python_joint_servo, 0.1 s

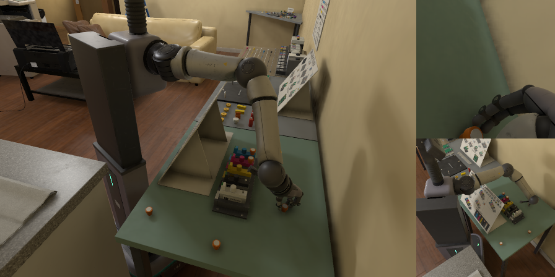R joints 109 66 -58 75 -78 65 48, 141 -635 845, 0 0 -100, 94 -33 0, 23, tips 13 20 105, 20 55 106, 6 57 105, -8 34 55. Torso joints 828. Base. Camera -425 -857 1465, 58 60 -56, 73 -69 2
arm.servo_j([1.907, 1.153, -1.016, 1.315, -1.354, 1.138, 0.836])
arm.gripper.move(0.023)
arm.move_thumb(0.013, 0.020, 0.105)
arm.move_index(0.020, 0.055, 0.106)
arm.move_middle(0.006, 0.057, 0.105)
arm.move_ring(-0.008, 0.034, 0.055)
torso.move(0.828)
base.move(0.000, 0.000, 0.000)

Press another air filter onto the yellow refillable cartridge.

arm.servo_j([1.900, 1.167, -0.995, 1.303, -1.360, 1.125, 0.831])
arm.gripper.move(0.014)
arm.move_thumb(0.013, 0.025, 0.105)
arm.move_index(0.020, 0.049, 0.106)
arm.move_middle(0.006, 0.052, 0.105)
